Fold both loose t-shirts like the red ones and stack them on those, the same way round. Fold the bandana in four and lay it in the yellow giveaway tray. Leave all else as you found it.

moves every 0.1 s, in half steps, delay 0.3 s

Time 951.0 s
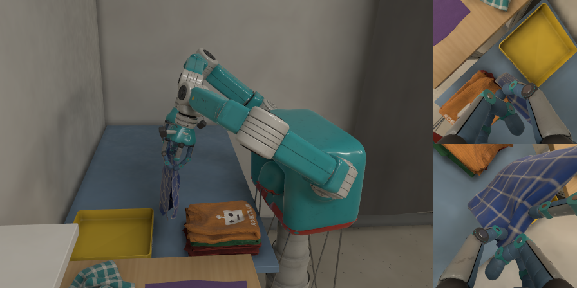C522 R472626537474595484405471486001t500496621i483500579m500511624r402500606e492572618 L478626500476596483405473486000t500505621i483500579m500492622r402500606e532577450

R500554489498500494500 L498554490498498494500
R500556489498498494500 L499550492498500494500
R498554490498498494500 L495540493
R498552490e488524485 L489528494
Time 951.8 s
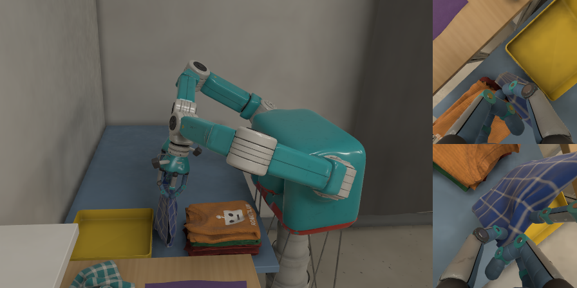C522 R471648533481596481404478485001t500496621i483500579m500511624r402500606e486582614 L475644496482596481403479486000t500505621i483500579m500492622r402500606e527586448

R463510493501504502500 L438506490500506506500e483516517
R450508492501504504500 L438508490501506508500e481520518
R443506490500504506500 L443508490501506508500
R441506491501506508500 L449512490501506508500
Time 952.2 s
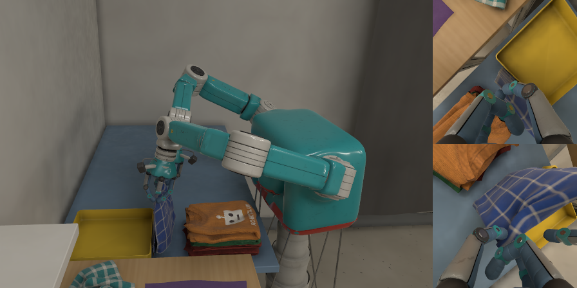C522 R465654531481597482403479487002t500496621i483500579m500511624r402500606e484586611 L462647494479596483403476489000t500505621i483500579m500492622r402500606e524590451

R443506490501508508500 L454516492501508508500
R450512492501508508500 L458522493501508508500
R456516491499508509500 L458524493502508510500
R460520492497508510500 L461526494502508510500
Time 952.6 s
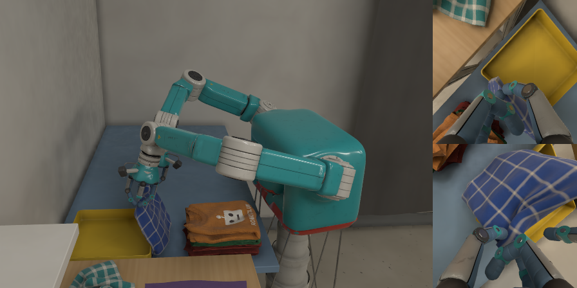C522 R454656529477596483404475490001t500496621i483500579m500511624r402500606e483590608 L451650492473595484404472492000t500505621i483500579m500492622r402500606e521593454

R463524493500510511500 L464526495502508510500
R464524495500510511500e499514477 L466528494502508510500
R467524493498508511500e499512477 L469526493502508510500
R470524495498508511500 L472526494502506510500
